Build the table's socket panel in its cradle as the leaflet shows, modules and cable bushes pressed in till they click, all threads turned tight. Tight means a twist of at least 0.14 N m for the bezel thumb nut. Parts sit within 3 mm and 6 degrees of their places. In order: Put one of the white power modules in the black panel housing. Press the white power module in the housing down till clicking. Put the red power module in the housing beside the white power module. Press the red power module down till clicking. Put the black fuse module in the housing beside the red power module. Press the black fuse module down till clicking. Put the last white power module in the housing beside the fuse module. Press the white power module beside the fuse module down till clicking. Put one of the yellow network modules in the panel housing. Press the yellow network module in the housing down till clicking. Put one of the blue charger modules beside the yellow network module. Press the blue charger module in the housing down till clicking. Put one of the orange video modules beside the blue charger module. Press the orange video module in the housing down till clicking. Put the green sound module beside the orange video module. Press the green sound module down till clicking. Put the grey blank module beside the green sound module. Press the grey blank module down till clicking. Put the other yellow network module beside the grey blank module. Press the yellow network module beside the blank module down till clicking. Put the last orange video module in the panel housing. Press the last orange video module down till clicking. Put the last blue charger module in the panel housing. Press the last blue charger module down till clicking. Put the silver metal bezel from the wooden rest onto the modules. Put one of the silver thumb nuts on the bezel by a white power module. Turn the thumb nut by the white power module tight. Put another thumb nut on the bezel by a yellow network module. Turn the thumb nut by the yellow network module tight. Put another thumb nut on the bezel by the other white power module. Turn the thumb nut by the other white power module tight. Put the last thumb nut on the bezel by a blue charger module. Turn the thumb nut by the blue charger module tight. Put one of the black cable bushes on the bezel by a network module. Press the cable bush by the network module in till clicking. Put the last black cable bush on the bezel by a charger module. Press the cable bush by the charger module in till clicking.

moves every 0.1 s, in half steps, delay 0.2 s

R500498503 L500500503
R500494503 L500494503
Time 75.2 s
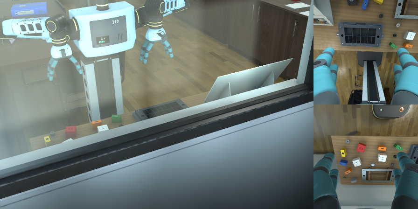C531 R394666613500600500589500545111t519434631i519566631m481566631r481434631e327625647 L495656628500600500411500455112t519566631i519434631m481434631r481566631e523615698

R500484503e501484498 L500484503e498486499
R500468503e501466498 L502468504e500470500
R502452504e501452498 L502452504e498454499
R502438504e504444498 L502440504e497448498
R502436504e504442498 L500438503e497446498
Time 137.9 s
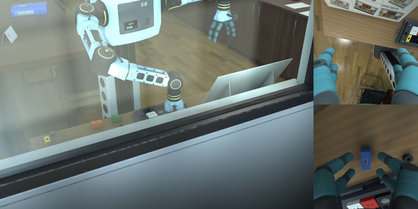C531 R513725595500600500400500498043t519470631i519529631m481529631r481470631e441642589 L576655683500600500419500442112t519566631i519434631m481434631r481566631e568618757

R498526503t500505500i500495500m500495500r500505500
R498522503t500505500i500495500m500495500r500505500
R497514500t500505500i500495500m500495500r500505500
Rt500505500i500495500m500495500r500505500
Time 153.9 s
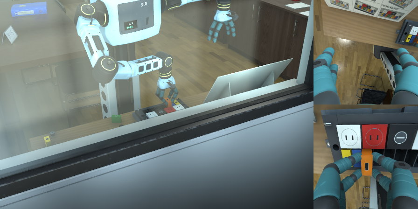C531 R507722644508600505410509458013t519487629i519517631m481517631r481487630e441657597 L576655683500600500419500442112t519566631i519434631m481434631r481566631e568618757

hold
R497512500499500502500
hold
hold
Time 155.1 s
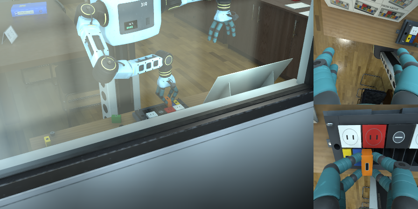C531 R507718644508600504410509458013t519488629i519517631m481517631r481487630e441655597 L576655683500600500419500442112t519566631i519434631m481434631r481566631e568618757

hold
hold
hold
R499502502496500509500
R502506501492500517500
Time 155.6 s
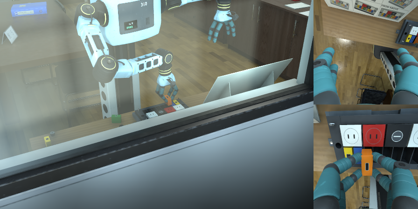C531 R507717644508600504410509458013t519488629i519517631m481517631r481487630e441655596 L576655683500600500419500442112t519566631i519434631m481434631r481566631e568618757

R502512501
R500516500495500506500
R497518500
R496518502
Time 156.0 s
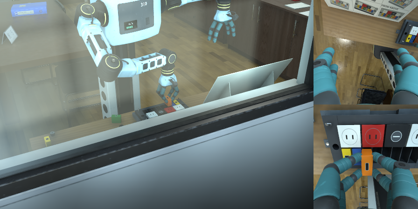C531 R507719644500600501409500458013t519488629i519517631m481517631r481487630e446655599 L576655683500600500419500442112t519566631i519434631m481434631r481566631e568618757

R497518500
R497516500
R497510500
R497506500
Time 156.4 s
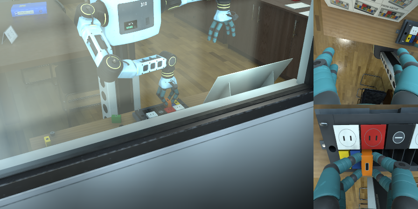C531 R507723644500600500409500458013t519488629i519517631m481517631r481487630e446656600 L576655683500600500419500442112t519566631i519434631m481434631r481566631e568618757

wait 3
Rt500517492i500471486m500473486r500525487
Rt500499500i500499500m500501500r500501500
Rt500498500i500502500m500502500r500498500
Rt500496500i500504499m500503500r500496500
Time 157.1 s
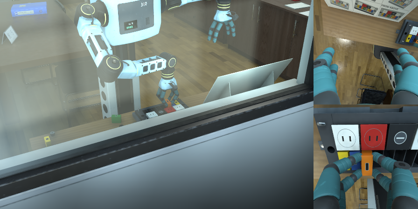C531 R507723644500600500409500458014t519487629i519518632m481518631r481487630e445657600 L576655683500600500419500442112t519566631i519434631m481434631r481566631e568618757

Rt500492500i500506499m500506499r500491500
Rt500490501i500506499m500506499r500490500
Rt500493502i500503500m500503500r500492501
Rt500497501r500496501
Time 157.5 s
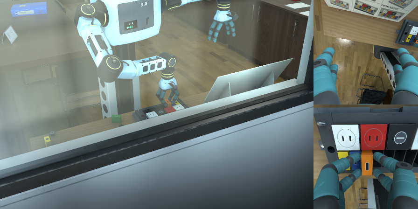C531 R507723644500600500409500458026t519481630i519523631m481523631r481481630e445656600 L576655683500600500419500442112t519566631i519434631m481434631r481566631e568618757

hold
hold
R497476500
R497458500
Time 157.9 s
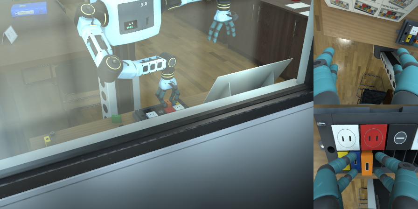C531 R507723644500600500409500458033t519476631i519525631m481525631r481475631e445656600 L576655683500600500419500442112t519566631i519434631m481434631r481566631e568618757

R491460496
R482476491
R470490487
R464498485
